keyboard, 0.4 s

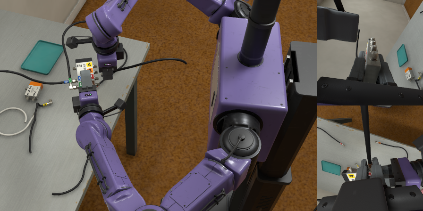R -113 901 841, -3 99 14, 17 14 -97, 12. L -179 940 856, -20 -1 98, 0 100 1, 24. Camera 2049, 3 78 63, 100 -4 0

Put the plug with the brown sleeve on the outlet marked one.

R> d1 s2 x12 L> x24
